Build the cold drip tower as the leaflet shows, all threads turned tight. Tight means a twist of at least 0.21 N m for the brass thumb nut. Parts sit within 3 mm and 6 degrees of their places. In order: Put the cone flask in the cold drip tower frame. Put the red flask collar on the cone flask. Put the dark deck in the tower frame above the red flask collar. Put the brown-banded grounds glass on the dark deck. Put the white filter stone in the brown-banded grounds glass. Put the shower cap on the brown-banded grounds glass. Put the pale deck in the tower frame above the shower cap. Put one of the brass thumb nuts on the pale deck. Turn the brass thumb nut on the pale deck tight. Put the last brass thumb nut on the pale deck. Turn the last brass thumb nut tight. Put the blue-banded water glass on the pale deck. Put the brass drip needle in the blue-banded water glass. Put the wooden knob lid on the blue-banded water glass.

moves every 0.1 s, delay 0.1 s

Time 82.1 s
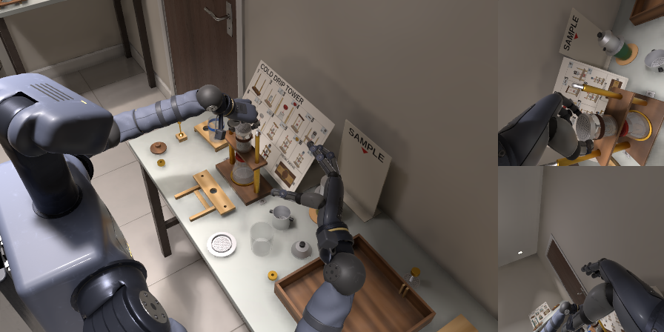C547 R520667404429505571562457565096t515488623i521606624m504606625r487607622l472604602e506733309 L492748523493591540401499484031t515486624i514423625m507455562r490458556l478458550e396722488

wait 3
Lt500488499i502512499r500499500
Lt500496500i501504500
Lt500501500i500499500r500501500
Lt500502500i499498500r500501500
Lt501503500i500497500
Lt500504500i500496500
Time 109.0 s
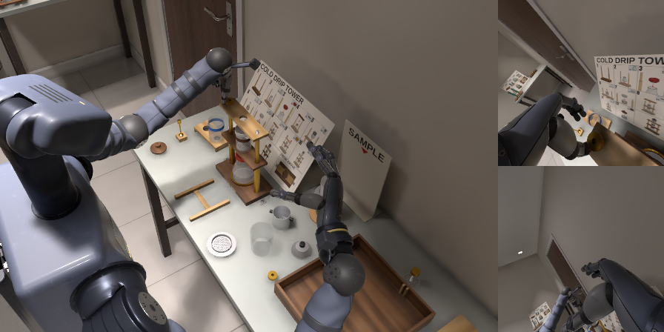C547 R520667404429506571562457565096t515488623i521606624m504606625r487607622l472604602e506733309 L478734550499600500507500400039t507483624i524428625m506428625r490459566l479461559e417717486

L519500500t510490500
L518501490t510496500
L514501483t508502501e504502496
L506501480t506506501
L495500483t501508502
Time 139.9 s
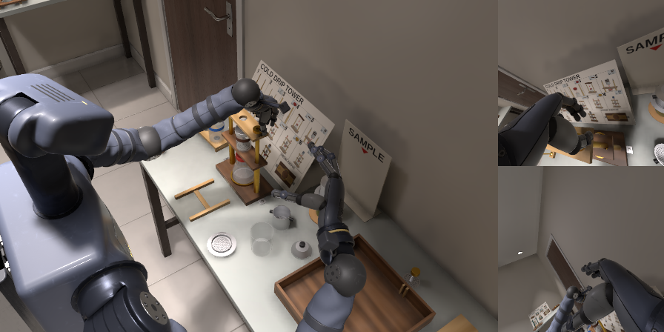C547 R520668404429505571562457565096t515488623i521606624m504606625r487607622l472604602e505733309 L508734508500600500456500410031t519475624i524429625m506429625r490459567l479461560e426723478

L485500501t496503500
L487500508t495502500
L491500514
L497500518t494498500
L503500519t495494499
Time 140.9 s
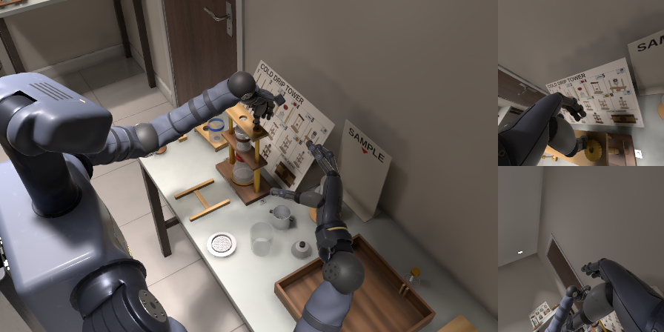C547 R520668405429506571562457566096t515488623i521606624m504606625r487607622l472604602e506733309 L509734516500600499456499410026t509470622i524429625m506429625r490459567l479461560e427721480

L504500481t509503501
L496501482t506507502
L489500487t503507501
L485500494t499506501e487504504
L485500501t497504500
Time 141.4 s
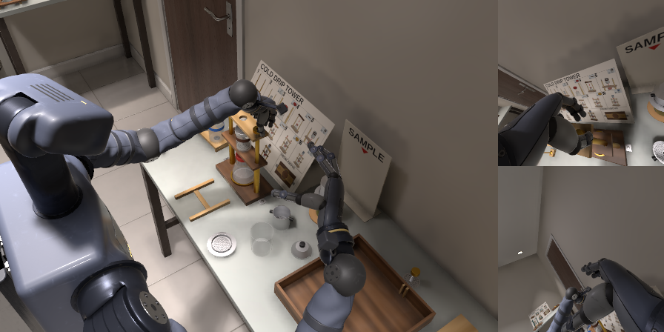C547 R520668404429505571562457565096t515488623i521606624m504606625r487607622l472604602e505733309 L507734508500600500456500410032t519476624i524429625m506429625r490459567l479461560e424723478

L487500508t495503500
L491500514t494501500
L497500518t494498499
L504500519t494494499
L511500516t497490499
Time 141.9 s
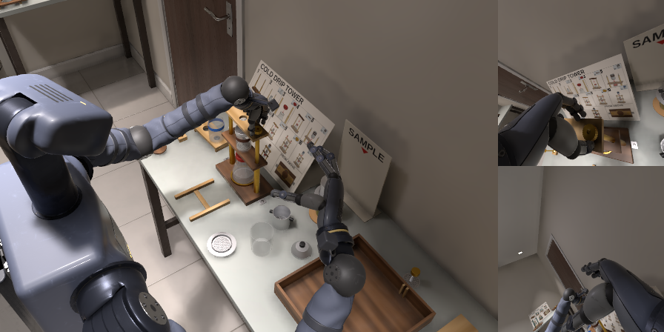C547 R520667404429505571562457565096t515488623i521606624m504606625r487607622l472604602e505733309 L503734513500600499456499410043t511487625i524429625m506429625r490459567l479461560e421722481

L516500510t501487499
L519500500t506488499
L517500491t508491500
L512500484t510497500
L505500481t509503501
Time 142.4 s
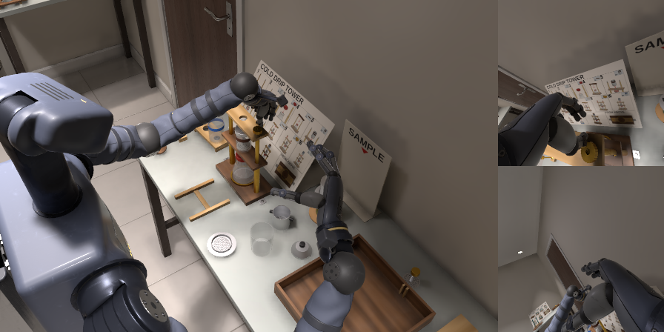C547 R520668404429505571562457566096t515488623i521606624m504606625r487607622l472604602e505733309 L510734514500600499456499410024t513468622i524429625m506429625r490459567l479461560e427720479

L496501482t506507502
L489500487t503507502
L485500494t499505501
L485500501t497504500
L487500508t495503500
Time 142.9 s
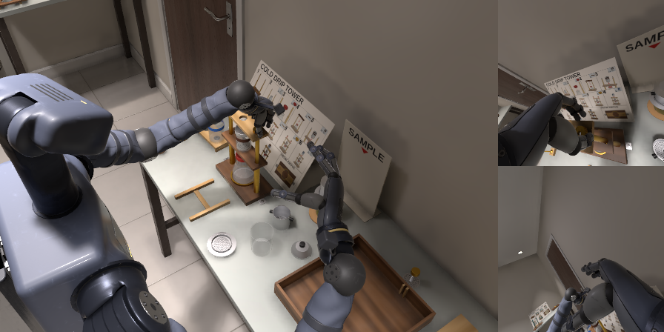C547 R520668404429505571562457565096t515488623i521606624m504606625r487607622l472604602e505733309 L505734508500600500456500410034t520478625i524429625m506429625r490459567l479461560e423724479

L491500514t494501500
L497500518t493498499
L503500519t494494499
L511500516t497490499
L517500510t501488499
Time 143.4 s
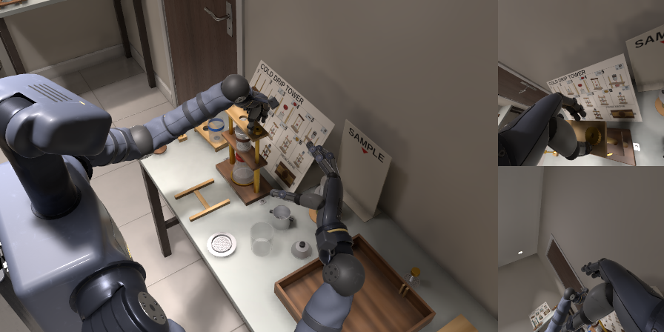C547 R520667404429506571562457565096t515488623i521606624m504606625r487607622l472604602e505733309 L504734515500600499456499410041t508485624i524429625m506429625r490459567l479461560e422722480

L519499500t505488499
L517500491t509491499
L512500484t510497500
L504500481t509503501
L496500482t506507502
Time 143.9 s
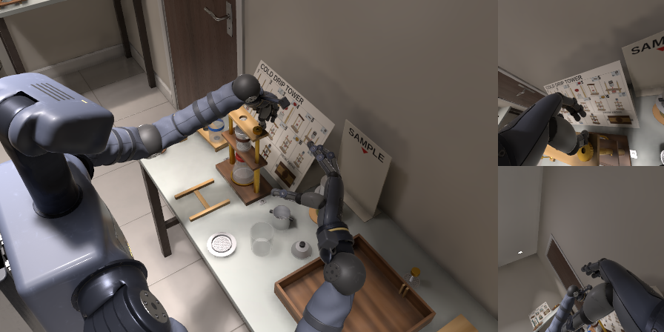C547 R521668404429505571562457565096t515488623i521606624m504606625r487607622l472604602e505733309 L510734511500600499456499410026t517470623i524429625m506429625r490459567l479461560e428721478

L489500487t502507502
L485500494t498505501
L484500501
L487500508t496502500e487499507
L491500514t495500500
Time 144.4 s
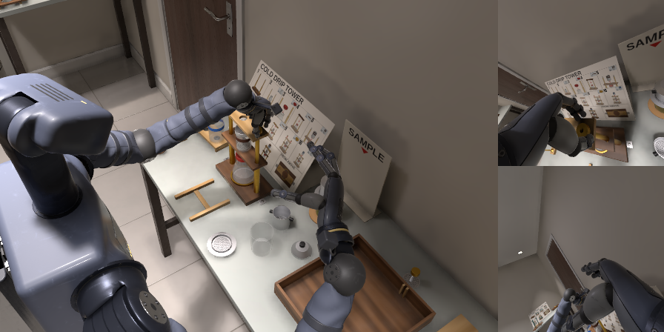C547 R520668404429505571562457565096t515488623i521606624m504606625r487607622l472604602e505733309 L504734508500600500456500410036t518480625i524429625m506429625r490459567l479461560e422724479

L497500518t495498500
L504501519t495495499
L512500517t498491499
L517500510t502489499
L520499500t505490499
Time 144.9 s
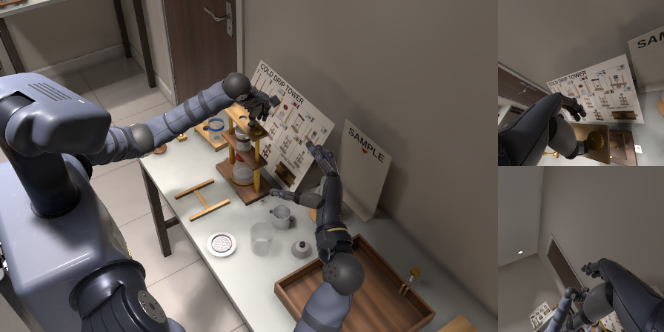C547 R520667404429506571562457566096t515488623i521606624m504606625r487607622l472604602e505733309 L505734517500600499456499410036t508480624i524429625m506429625r490459567l479461560e424721481

L518500491t508493500
L512500484t509498500
L504500481t507503501
L494500482t504505501
L488500487t500505501
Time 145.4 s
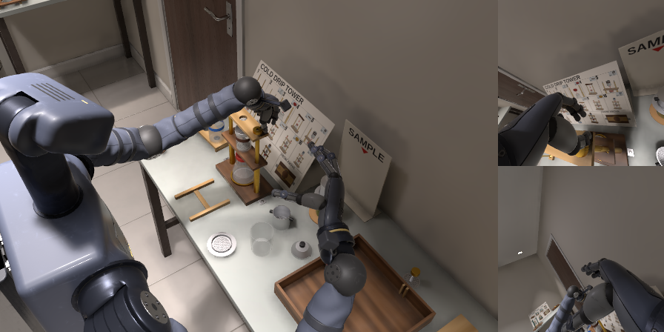C547 R521668404429505571562457565096t515488623i521606624m504606625r487607622l472604602e505733309 L510734509500600500456500410030t518474624i524429625m506429625r490459567l479461560e427722478

L485500494t498504501
L486500498t497503500
L489500498t496502500
L494500496
L498500497
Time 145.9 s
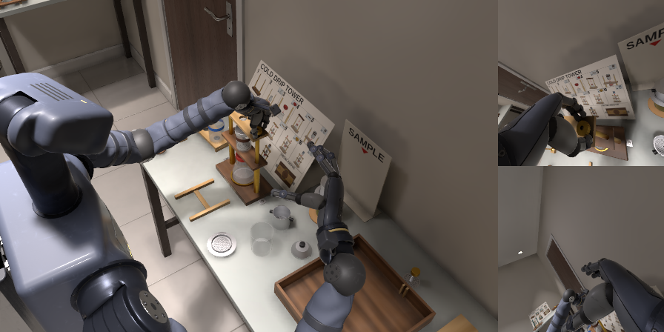C547 R520668404429505571562457565096t515488623i521606624m504606625r487607622l472604602e505733309 L503734506500600500456500410034t515478624i524429625m506429625r490459567l479461560e422725478

Lt500499500
L500500500t501500500
hold
Lt501495500i500503500m500504500
Lt500495500
Lt500495500i500503500m500504500
Lt500496500i500503500m500504500
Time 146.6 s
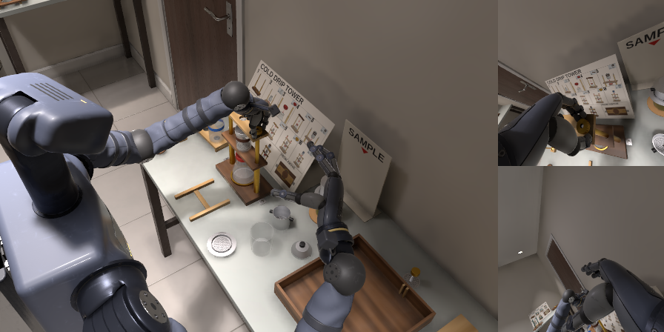C547 R520668404429505571562457565096t515488623i521606624m504606625r487607622l472604602e505733309 L503734506500600499456500410027t515474624i524431625m506432625r490459567l479461560e422725478

Lt500496500i500503500m500504500
Lt500496500i500503500m500502500
Lt500501500i500503501m500499500
Li500503501
Li500504500
Lt500496499i500502499m500502499
Lt501483496i499507498m500507498r500500498l500500498
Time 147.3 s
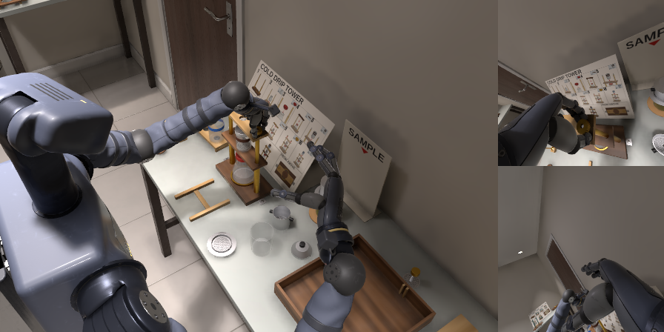C547 R520668404429505571562457565096t515488623i521606624m504606625r487607622l472604602e505733309 L503734506500600500456500410023t515473624i524437625m506434625r490459566l479461560e422725478

Lt502476492i498511496m499511496r500500497
Ll501500497
Li498512496m499510496r500500497
Lt502479493r500500497l501499497
hold
L500499501500503500500r499500497l500500498
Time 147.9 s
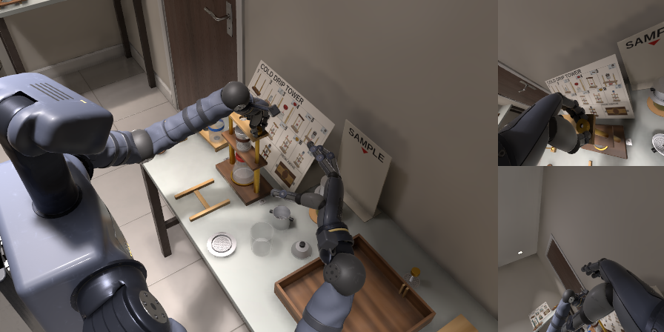C547 R520668404429505571562457565096t515488623i521606624m504606625r487607622l472604602e505733309 L503734506500600500456500410019t515470624i524438625m505435625r491460561l479460555e422725478

L501499501500508500500l500500498
L501500502500513500500r500500497l500500498
L501500502500515500500t502475491i498512496m500510496r500499497l500499498
L501499501500515500500t501472489i498513495m500511495
L501499501500515499500t500469488i497515495m500512495l500499499
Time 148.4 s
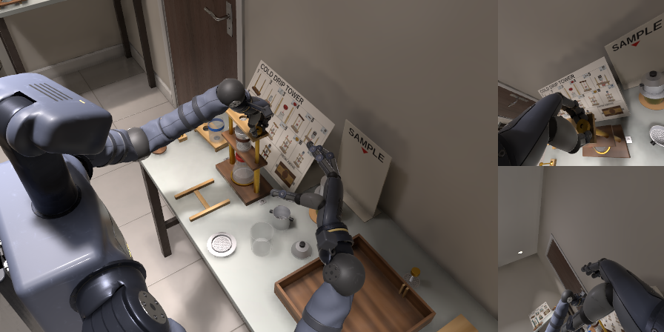C547 R520668404429505571562457565096t515488623i521606624m504606625r487607622l472604602e505733309 L503734506499600499438499422019t517471624i524438625m505436624r490459558l479460552e418724480

L501500501500515499500r500499499l500499499
L501499501500515500500
L501500501500515500500t499469487r500499499
L501500501500515499500
L501500500500515499500t496469487i499515494m500510496r499499499
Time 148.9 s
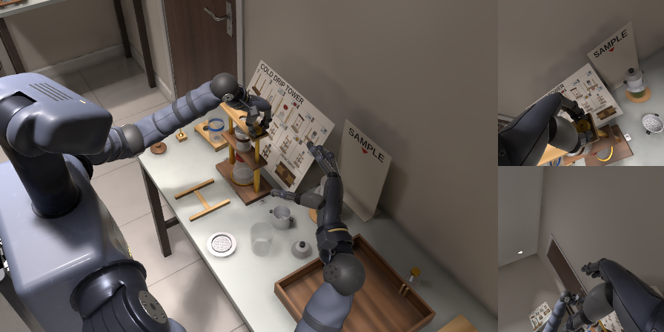C547 R520668404429505571562457565096t515488623i521606624m504606625r487607622l472604602e505733309 L503734506500600500419499442018t519471624i522438625m505438624r490458556l478459551e414723483

L501500500500515500500
L502500500500515500500
L502500500500516500500
L501499502500516500500t494470487i498513495
L501499502500515499500
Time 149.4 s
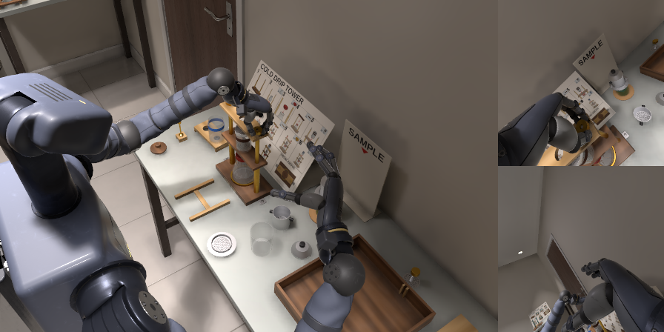C547 R520668404429505571562457565096t515488623i521606624m504606625r487607622l472604602e505733309 L503734506499600500406499466017t519470624i524440625m505437624r489457556l478458551e411722485

L501499502500515499500
L502499502500515499500
L502499502500515500500t493471488i497512496m501512495
L502499502500515500500
L502500502500516499500t492471488
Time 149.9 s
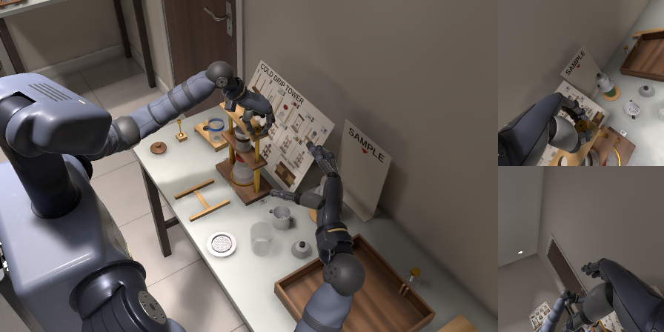C547 R520667404429505571562457565096t515488623i521606624m504606625r487607622l472604602e505733309 L503734506499600500400499493016t519470624i524440625m505437625r489457556l478458551e411719487

L502500502500516499500
L502499502500513500500t490470487m501511495
L502500502500507500500
hold
hold
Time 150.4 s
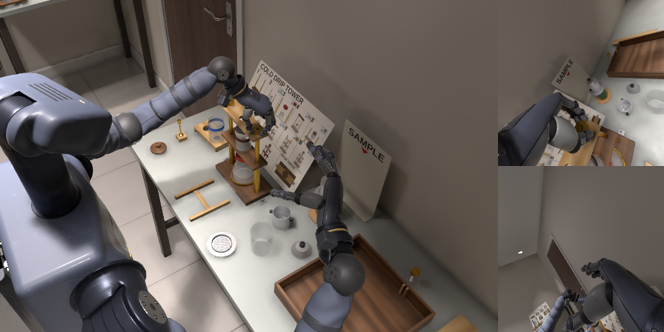C547 R520667404429505571562457565096t515488623i521606624m504606625r487607622l472604602e505733309 L503734506499600500400499509017t520470624i523440625m506437625r489457556l478458551e412718488

L501501501500500500500t488470487
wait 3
Lt491478492i499508497m500508496
Lt497494498i500502499m500503499
Lt500501500i500499500m500499500
Lt500502500i500498500m500498500
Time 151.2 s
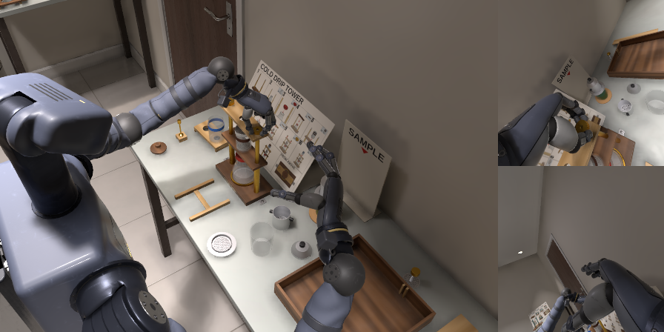C547 R520668404429505571562457565096t515488623i521606624m504606625r487607622l472604602e505733309 L503734506499600500400499509019t521471624i524439625m506436624r489457556l478458551e412718488

Lt499503500i500497500m500496500
Lt498504500i500495500m500495500r500500501
Lt495506500i500493501m500495501r500502503l500501504
Lt494505500i500494501r500502506l500501503
Lt493504500r500501504l501502506
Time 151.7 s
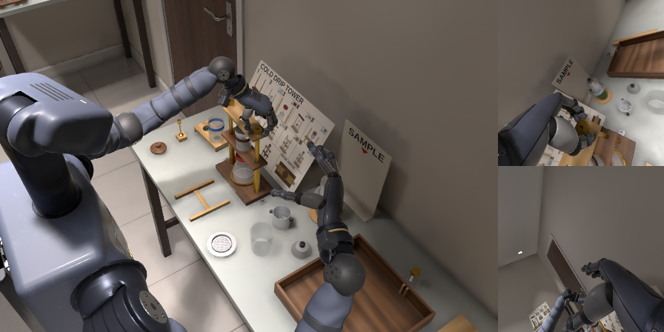C547 R520668404429505571562457565096t515488623i521606624m504606625r487607622l472604602e505733309 L504734506499600500400499509032t517477624i524431626m506430625r490459559l478459554e412718488

Li500498500l501501504
Lt496502500m500498501r500500502l500500503
Lt498501500l500500502
Lt499500500r500500502
Lt501499500m500498500r500500502
Lt502498500m501497500r500500502l501500501
Lt503494500i500506500m500504500r500501502
L500500500500501500500m500504500
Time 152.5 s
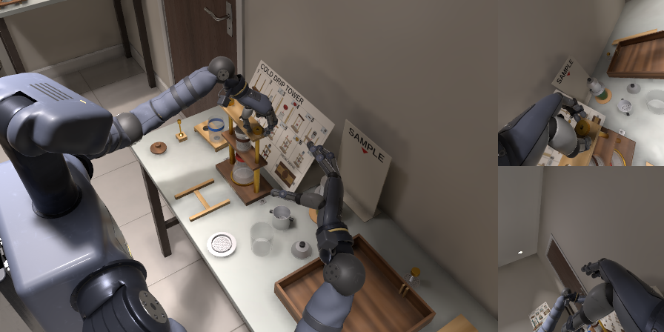C547 R520668404429505571562457565096t515488623i521606624m504606625r487607622l472604602e505733309 L503734506499600500400499509035t513479624i524430626m506429625r490459565l478461559e412718488

L500500501t502494500i500506500m500505500
Lt501495500i500501500m500505500
L499500501t500501500m500505500
Lm500505500
L500500500500502500500t500497499i499504499m500501499
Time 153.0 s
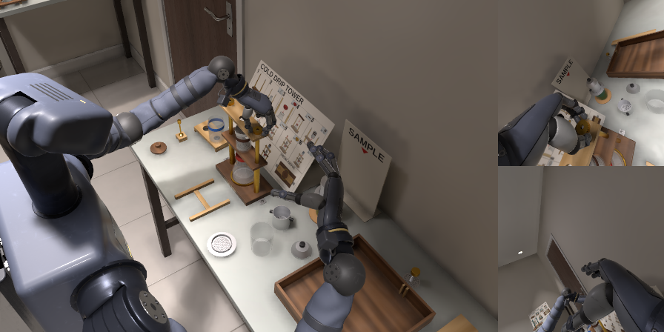C547 R520668404429505571562457565096t515488623i521606624m504606625r487607622l472604602e505733309 L503734506499600500401499510025t515475625i524434626m506436626r490460566l479461559e412718488

L501500500500507500500t501484496i499509497m500506497r500499499l500500499
L501500500500511500500t503473492i498514496m499511495r500500497l500500497
L501499499500514499500t503468488i498515495m499513494
L502499499500515499500m499513494r500500497l501499497
L502499499500514500500m500513494r500500497l501499498
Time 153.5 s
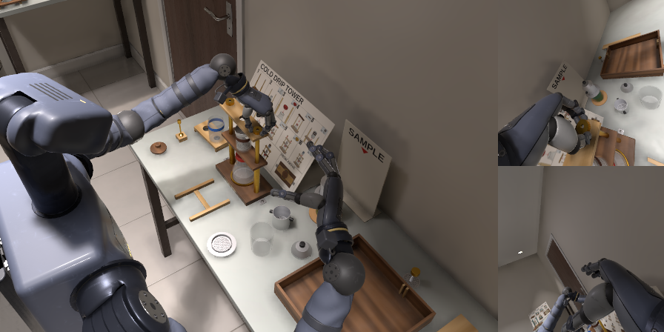C547 R520668404429506571562457566096t515488623i521606624m504606625r487607622l472604602e505733309 L503734506500600500404500527019t517472624i524438625m506438624r490460563l478461557e414715488

L502499498500514500500t499470488l501499498
L501499498500514500500i497514495m500512495r500499497l500500498
L501499498500515500500t496470488l500500498
L501499498500515500500
L501499498500515500500t494470488m500511495r500499497l500499498
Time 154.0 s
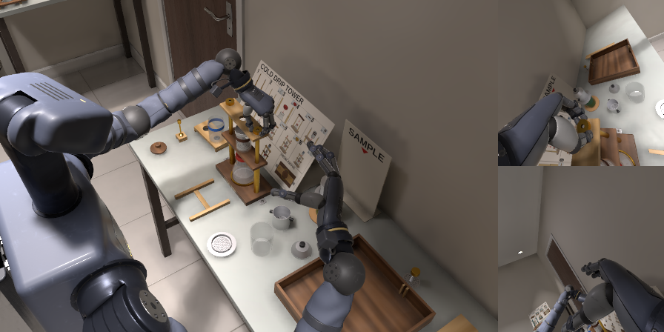C547 R520668404429506571562457565096t515488623i521606624m504606625r487607622l472604602e505733309 L503734506499600500414499551018t521471624i523438625m505439624r490459559l479460554e419712489

L501499498500515500500
L501500498500515500500t491470488l500499498
L501499499500515499500
L501499499500515499500t489471488r500498499
L502500500500514500500
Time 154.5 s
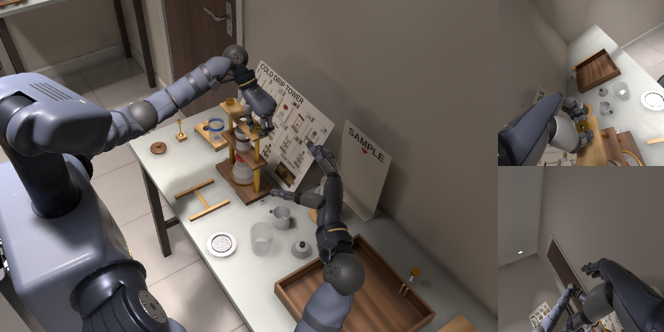C547 R520668404429506571562457565096t515488623i521606624m504606625r487607622l472604602e505733309 L503734506500600500431500572016t522470624i523439625m505439624r490458556l478458551e425707489

L502499500500514500500
L502499500500515500500t486472488
L502499500500514500500
L502499500501509500500t484472488i499512496
hold
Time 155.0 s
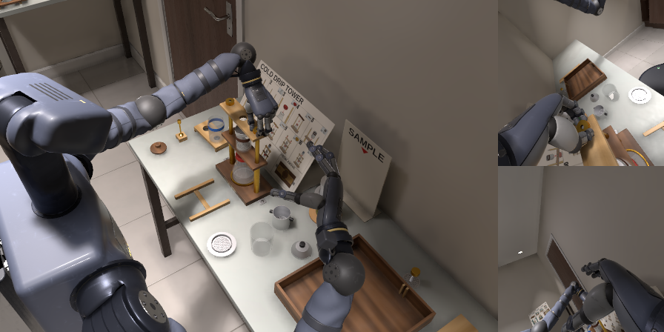C547 R520668404429505571562457565096t515488623i521606624m504606625r487607622l472604602e505733309 L503734506500600500450500586016t524470624i522439625m505439624r490457556l478458551e430702488

hold
L501500500500500500500
hold
hold
hold
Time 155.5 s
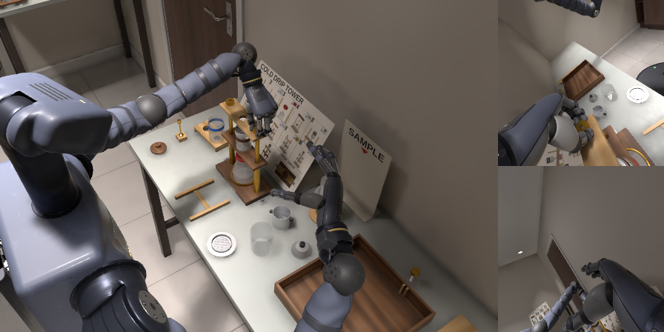C547 R520668404429505571562457565096t515488623i521606624m504606625r487607622l472604602e505733309 L503734506500600500450500586016t523470624i523440625m505438624r490457556l478458551e430703488

Lt491477491i499509497m500510496
L502500501t495492498i500503499m500504499
Lt502501500i500498500m500501500
Lt501503500i500497500m500499499
Lt500503500i500496500m500497499
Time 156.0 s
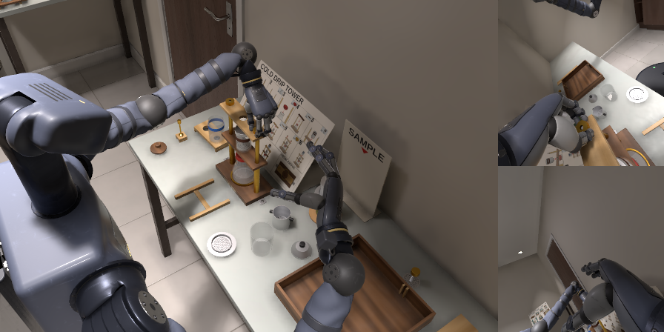C547 R520668404429505571562457565096t515488623i521606624m504606625r487607622l472604602e505733309 L503734506500600500450500587019t525471624i523438625m505437625r490457556l478458551e430703488

Lt498504500i500496500m500496500
Lt494508501i500491501m500492501r500501502l500501501
Lt491508500i500492501m501493501r500502506l501502505
Lt493505500r500502504l500501504
Lt496501500i500497500m501498500r500503504l501502504
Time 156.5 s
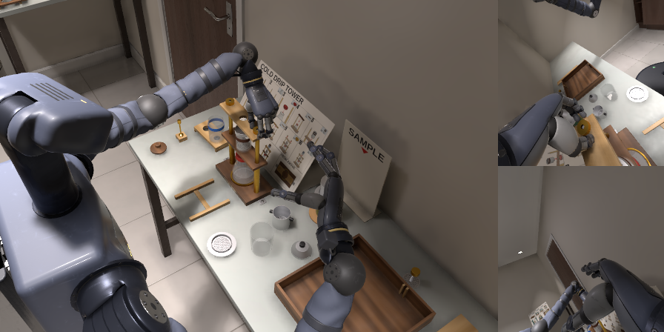C547 R520668404429505571562457565096t515488623i521606624m504606625r487607622l472604602e505733309 L503734506500600500451500587037t517480624i524429626m506428625r490459560l478460555e431702488

L500499500r500501505l501502503
L500490500500501500500t499499500m500499500l501501503
L501481499
L501484499r500500502l500500501
Ll500500501
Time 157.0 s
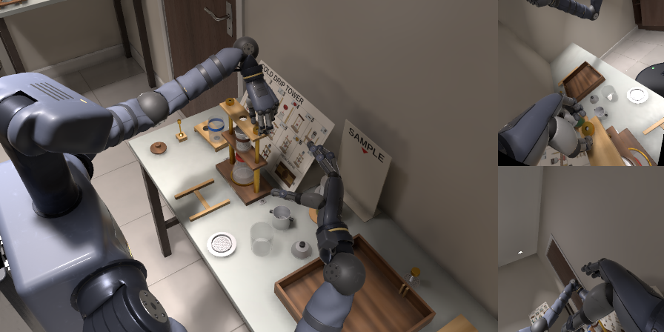C547 R520668404429505571562457565096t515488623i521606624m504606625r487607622l472604602e505733309 L503729506500600500451500587038t515479624i524427625m506427625r490460565l479461558e432700489

L500499500
hold
L500499501t500504500i500496500m500496500
L499492502501499499500t500512500i500488500m500488500
L499483506502496499500t500519500i500481500m500482500
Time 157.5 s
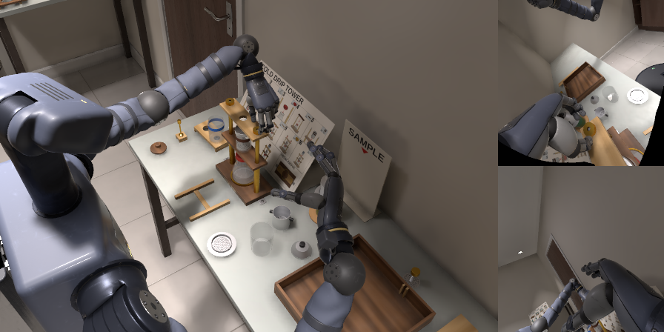C547 R520668404429505571562457565096t515488623i521606624m504606625r487607622l472604602e505733309 L503727506500600501451499587046t515483624i524423626m506422625r490460566l479461559e431699489

L496479517503493499500i500485500
L493481530503490498500m500492500
L490489541505487497500t500503500
L488499547506485497500
L484510551507482496500
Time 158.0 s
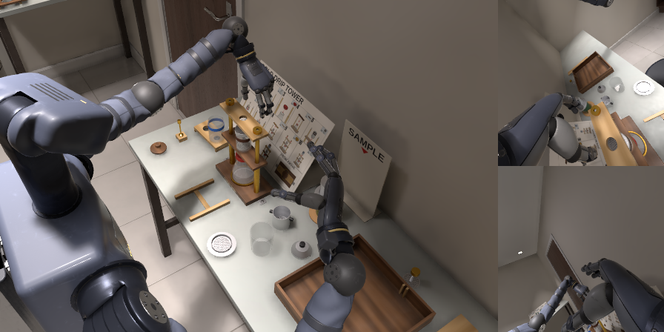C547 R520668404429505571562457565096t515488623i521606624m504606625r487607622l472604602e505733309 L499720524503600509434495575076t515499624i524408626m506408625r490460566l479461559e427694493

L482518552509479496500
L480527551510477496500
L479533549510476495500
L477538547510476494500
L476541545511476494500
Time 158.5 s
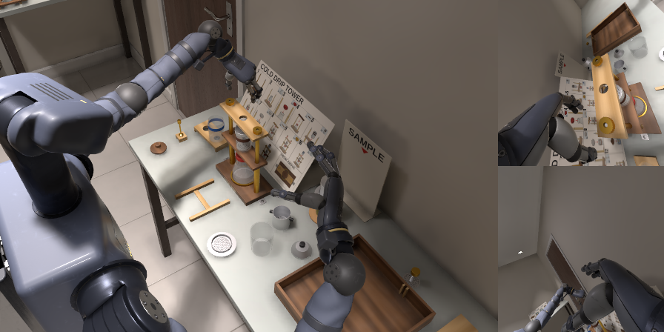C547 R520668404429505571562457565096t515488623i521606624m504606625r487607622l472604602e505733309 L488735552503596527408492540076t515499624i524408626m506408625r490460566l479461559e413701496

L474544540511476495500
L472546534510477495500
L471548526509478495500
L469550519509480496500e469524490
L473549510507484497500e473521489
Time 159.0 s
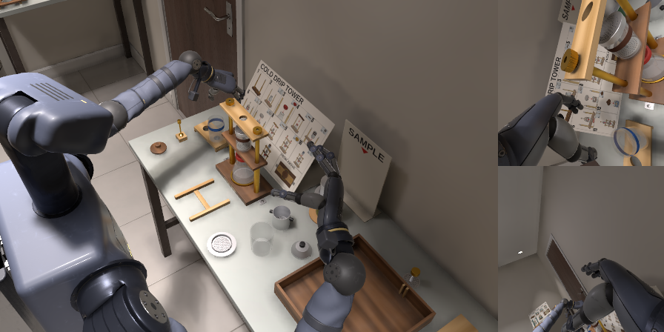C547 R520668404429506571562457565096t515488623i521606624m504606625r487607622l472604602e505733309 L472760569496590543400497497076t515499624i524408626m506408625r490460566l479461559e397714492

L478544504506488497500
L488535500504492498500
L496524499
L499513499
hold
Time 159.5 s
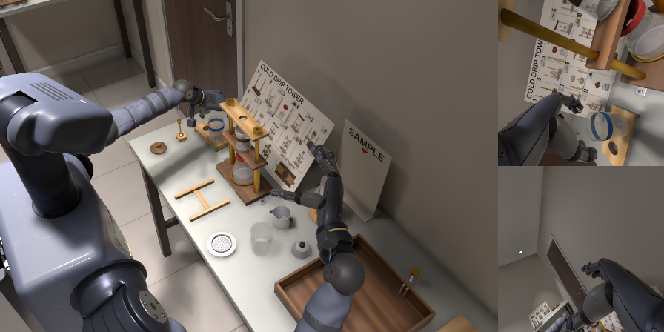C547 R520668404429505571562457565096t515488623i521606624m504606625r487607622l472604602e505733309 L466776570493588547401500485076t515499624i524408626m506408625r490460566l479461559e393721488

hold
hold
L500508500500499500500
L500516500
L500518500
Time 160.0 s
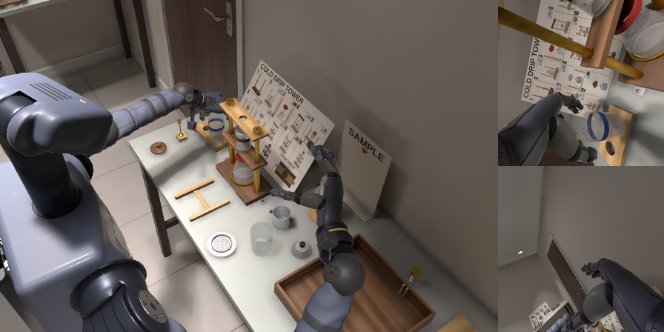C547 R520668404429505571562457565096t515488623i521606624m504606625r487607622l472604602e505733309 L466779570492588547401500484076t515499624i524408626m506408625r490460566l479461559e394722487

L500515501
L500509500
hold
hold
hold
hold
